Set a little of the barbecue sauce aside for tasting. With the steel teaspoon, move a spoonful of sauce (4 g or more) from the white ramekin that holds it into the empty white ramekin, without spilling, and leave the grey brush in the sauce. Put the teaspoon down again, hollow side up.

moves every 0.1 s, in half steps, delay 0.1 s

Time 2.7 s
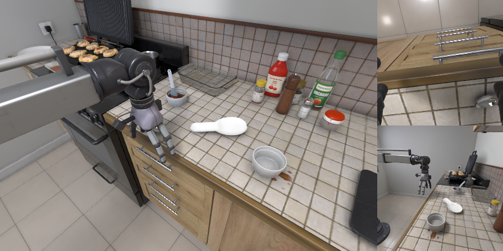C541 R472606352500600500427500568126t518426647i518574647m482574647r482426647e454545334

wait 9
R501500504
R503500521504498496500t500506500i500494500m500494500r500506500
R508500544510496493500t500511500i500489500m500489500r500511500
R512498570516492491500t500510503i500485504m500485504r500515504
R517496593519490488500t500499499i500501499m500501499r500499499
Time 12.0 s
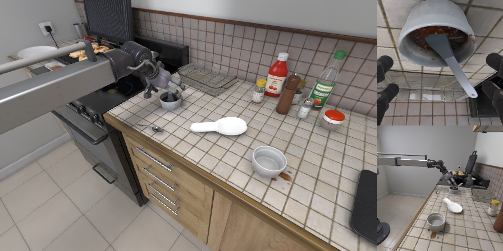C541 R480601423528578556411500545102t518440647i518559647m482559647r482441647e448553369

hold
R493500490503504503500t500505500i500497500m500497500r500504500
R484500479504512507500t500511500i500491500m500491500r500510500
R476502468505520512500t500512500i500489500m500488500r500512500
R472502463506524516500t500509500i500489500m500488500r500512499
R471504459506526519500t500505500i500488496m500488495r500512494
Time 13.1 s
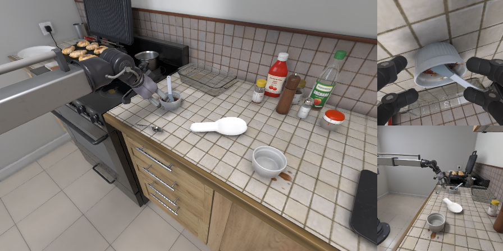C541 R468602407529580553436475573056t518459643i518532632m482531632r482470632e435553354

R474508469503528519500t500511489i500490499m500489499r500511499
R476508471503528519500t500509494i500494500m500495500r500505500
R479510471502528517500t500507498i500495500m500495500r500505500
R480510472502528517500t500505499i500496500m500497500
R480510475501528518500t500505500
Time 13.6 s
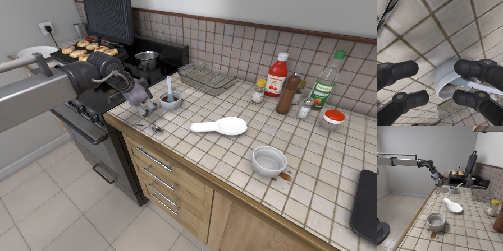C541 R462604399528583548462464585031t518473631i518521631m482521631r482480631e429553349

R481508477501528518500t500507500
R484508479501526518500t500506500
R484510479498528518500t500501499i500498499m500498499r500501499
R488510481498528518500t500502498i500495498m500495498r500505498
R488508484498528515500t500500499i500499500m500499500r500501500
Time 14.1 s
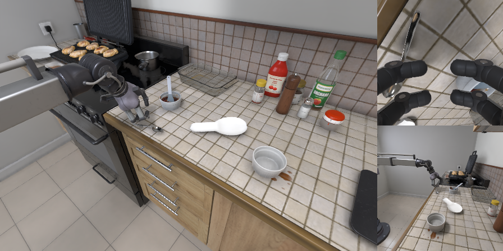C541 R457607393526587542490459591021t518480631i518518631m482518631r482482631e427553347

R489508485498528515500t500503500i500497499m500497499r500503499
R489510488496528517500t500501501i500503501m500502501r500497501
R493510490495530515500t500501501
R495510491495530515500
R495508494495524513500
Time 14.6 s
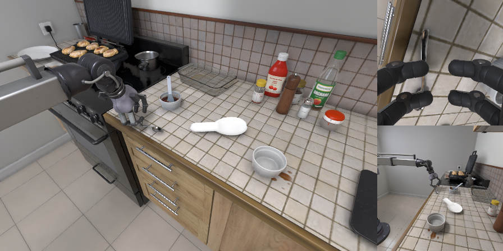C541 R454609389522592533520462590019t518482630i518517630m482516630r482483630e426553348

R499504499497516508500
R500502500498508504500m500501500
hold
hold
hold
R499504501493500501500
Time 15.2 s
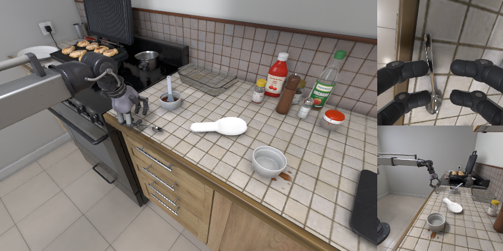C541 R453611388520594528535466587020t518482631i518518630m482518630r482482630e427553351

R499508501486500502500
R498512504480502505500
R498512504473502506500
R498510504470502506500
R497506503471502507500
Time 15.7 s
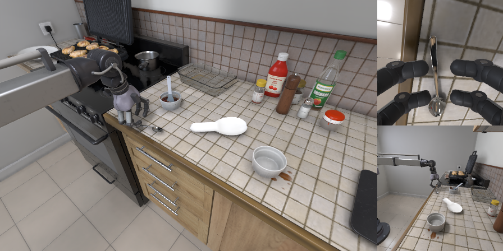C541 R453613388517598514537481591020t518482631i518518630m482518630r482482630e429553359

R499504501476502506500
R500500500481502503500
hold
hold
hold
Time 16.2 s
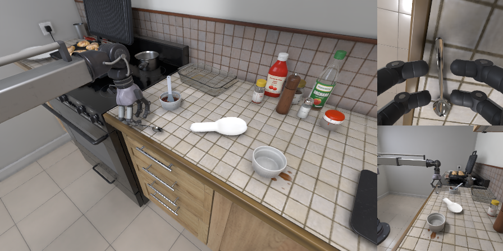C541 R453614388513599495539500592020t518482631i518518630m482518630r482482630e431553370

R501506501
R501518501e501516501
R500528500e501528501
R500528500e501528501
R500518500e501518501
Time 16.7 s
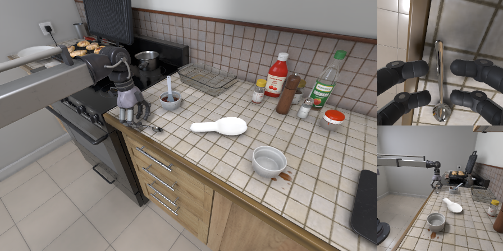C541 R453617388513599495539500592020t518482631i518518630m482518630r482482630e431556370

hold
hold
hold
hold
R500502500
hold
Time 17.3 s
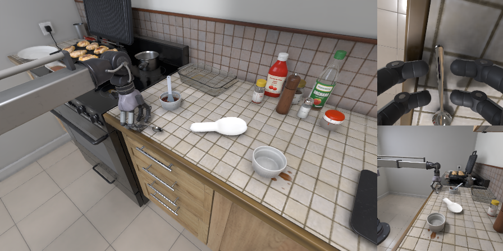C541 R453619388513599495539500592020t518482631i518518630m482518630r482482630e431558370

R500504500
R500506500
R500508500
R500508500
R500510500
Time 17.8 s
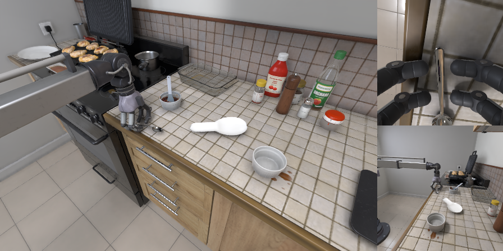C541 R453621388513599495539500592020t518482631i518518630m482518630r482482630e431560370

R500500500e500500500
hold
hold
Rt500499501i500501501
Rt500500501i500500501
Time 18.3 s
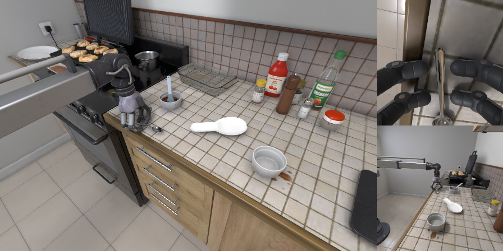C541 R453621388513599495539500592020t518482630i518518630m482518630r482482630e431560370

Rt500501500i500499500m500498500r500501500
Rt500505500i500495500m500495500r500505500
hold
Rm500495500r500505500
Rt500503500i500496500m500495500r500505500
Ri500496500m500495500r500505500
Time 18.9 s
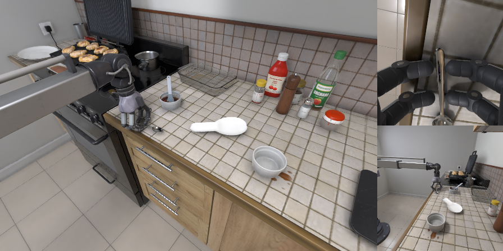C541 R453621388513599495539500592010t518487630i518513630m482513630r482487630e431560370

Rt500503500i500496500m500495500r500505500
Rt500503500i500496500m500495500r500505500
Rt500504500i500496500m500495500r500505500
Rt500501501i500500501m500500499r500499500
Rt500501499i500497498m500496498r500503498
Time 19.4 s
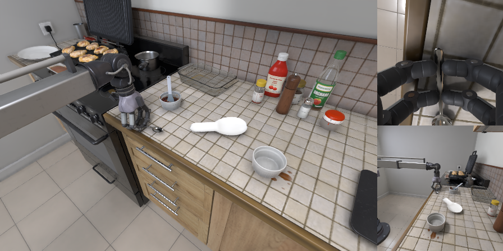C541 R453621388513599495539500592003t518490631i518510631m482509632r482491631e431560370

Rt500502498i500494497m500494496r500506496
hold
Ri500495497r500506497
hold
hold
Rm500495498
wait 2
R500496500
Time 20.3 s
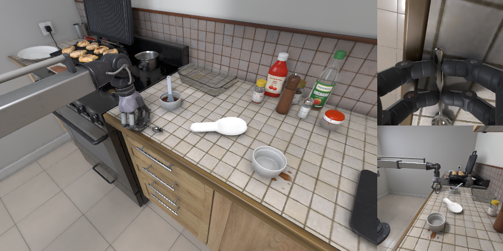C541 R453621388513599495539500592003t518490630i518509631m482508630r482491631e431560370

R500484500e500482500
R500466500e500468500
R500450500e499458501
R500444500e499456501
R500442500e497456503
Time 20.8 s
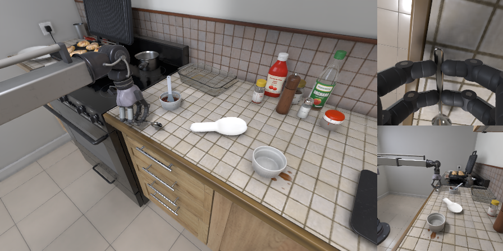C541 R453613388513599495539500592003t518490630i518509630m482508631r482491631e431554370

R500446500e499458501
R500454500e503456500
R500472500e504470499
hold
hold
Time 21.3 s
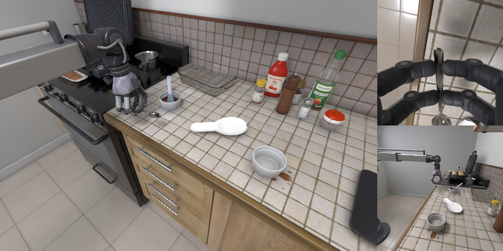C541 R453603388513599495539500592003t518490630i518509630m482508631r482491631e431542370

hold
hold
R504498502499492499500
R508498503496484496500
R513496505495476491500
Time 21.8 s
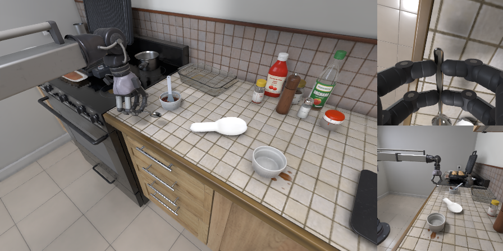C541 R453603388514599495535500594003t518490630i518509630m482508631r482491631e431543370

R515496505493470490500
R515496505492466491500
R514496506490466492500
R515494508489466491500
R515494508491466490500
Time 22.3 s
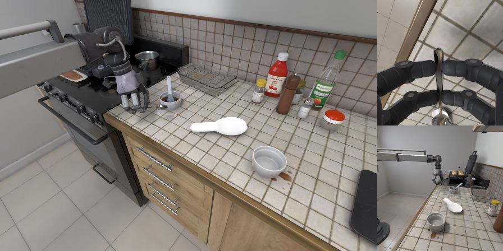C541 R458602390524597493506506600003t518490630i518509630m482508631r482491631e430542373

R515494508489466491500
R515494505489468491500
R517492506489468491500
R517492506486466491500
R515492508486468491500
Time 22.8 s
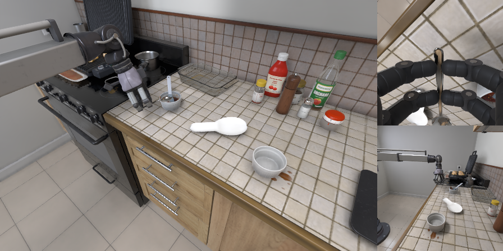C541 R462600391535593492476517595003t518490630i518509630m482508631r482491631e428543375

R512492508486468491500
R514490506486468491500
R515490508485468492500
R514490509485470492500
R514488509483470491500
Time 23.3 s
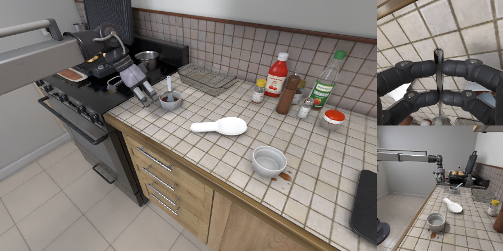C541 R467597394544589491450533580003t518490630i518509630m482508631r482491631e427543377

R512488508483470491500
R511488509482468492500t500503498m500496499
R511488509482470492500
R512488510482470492500
R514488509482470492500
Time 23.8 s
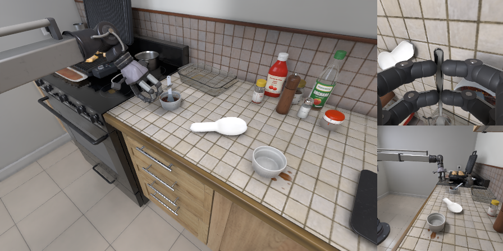C541 R471594396555583491432550553003t518490630i518509630m482508631r482491631e424543380

R512486508479470492500
R511486509479472492500
R511486512479472492500
R512486510479472492500
R511486509479472492500
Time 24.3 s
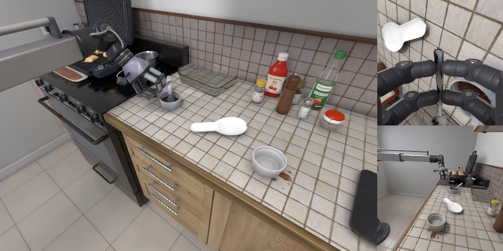C541 R474590399562578491426562525003t518490630i518509630m482508631r482491631e423543382

R509484510478472491500
R509484510476472492500
R509484510476474492500
R508484512476474492500
R508484512476474492500
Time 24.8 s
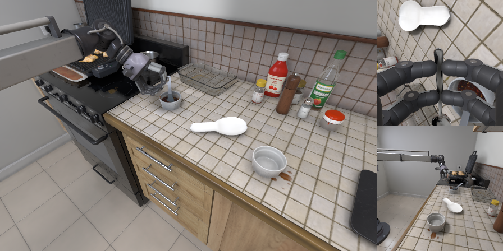C541 R477586401570571492429570491003t518490630i518509630m482508631r482491631e422543384

R508484512476474492500
R508484512476476492500
R505484512475476493500
R505484512473476492500
R506482513475476490500
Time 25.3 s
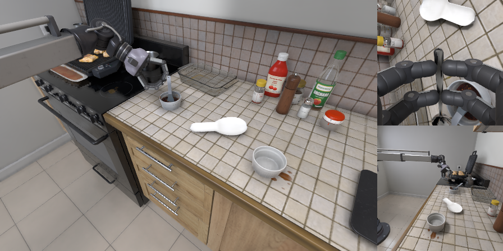C541 R479581405578563494441568456003t518490630i518509630m482508631r482491631e420543387

R506482513473476492500
R507484510473478492500
R506482513473478492500
R506482513472478490500
R504482513472478490500
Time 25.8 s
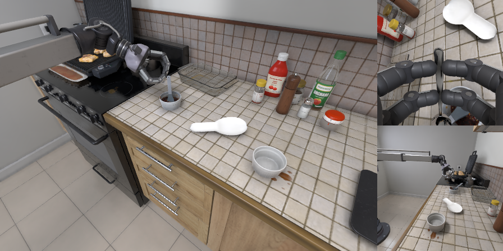C541 R481577408583556496457558431003t518490630i518509630m482508631r482491631e418543389

R504482513472480490500
R504482513472480490500
R502482514472480490500
R502486511478484493500
R501490507485490495500
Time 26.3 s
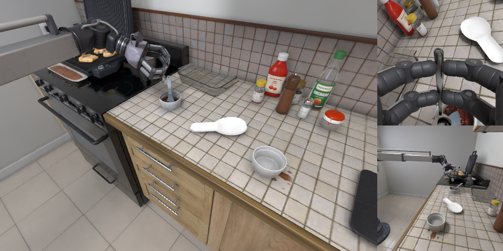C541 R482572412588547498478538410003t518490630i518509630m482508631r482491631e416543391

R501494504492494497500
hold
hold
hold
R500504500m500496498r500507495
R500518500e500516503
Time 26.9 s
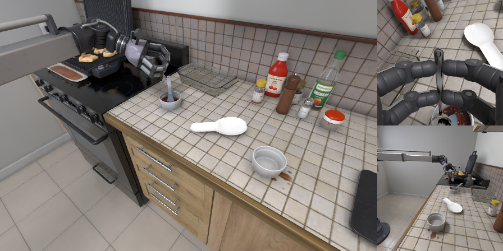C541 R482571413589546499481535408003t518490630i518509630m482508631r482491631e416543391

R500534500e500534503
R500548500e501542501
R499556501e503544503
R500558500e504544502
R500554500e503544503
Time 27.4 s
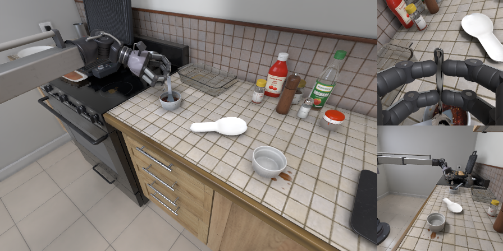C541 R482582413588547499480535408003t518490630i518509630m482508631r482491631e416551391

R500544500e499544501
R500526500e496532501
hold
hold
hold
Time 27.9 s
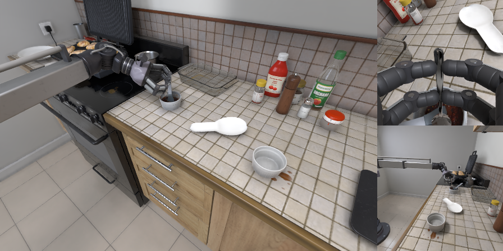C541 R482589413589546499481535409003t518490630i518509630m482508631r482491631e416561391

hold
hold
R497512497504506507500
R497524494508510515500
R499528493509512516500
R503528492512512516500
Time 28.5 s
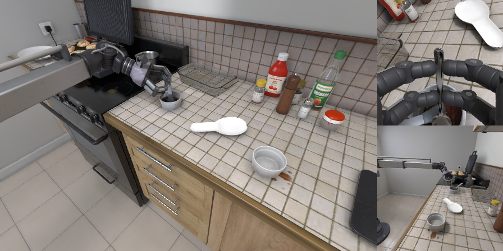C541 R482592412586550497476537410003t518490630i518509630m482508631r482491631e417561392

R505528493512510516500
R506526492509508516500
R507516493505506512500
R509506498
R510502502
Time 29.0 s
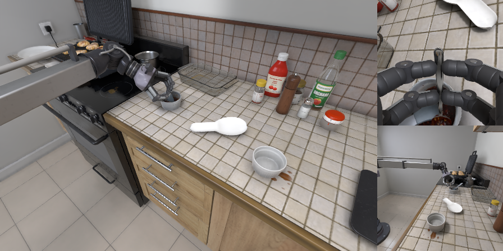C541 R483598410578562495463540417003t518490630i518509630m482508631r482491631e423560391

R510502502
R510500502
R508500500
hold
hold
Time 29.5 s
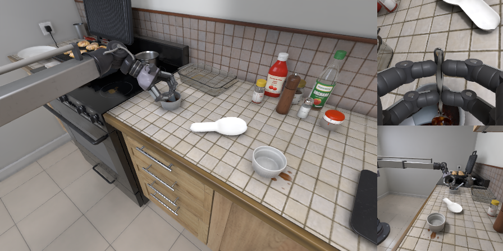C541 R486599410578562495462540416003t518490630i518509630m482508631r482491631e425560392

hold
R500496500
R500482500e497484500
R499468501e499470501
R500464500e500466500
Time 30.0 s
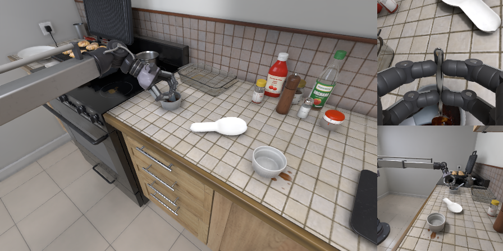C541 R486597410578562495463540416003t518490630i518509630m482508631r482491631e425559392

R500472500e500472500
hold
hold
hold
R497506500501506501500
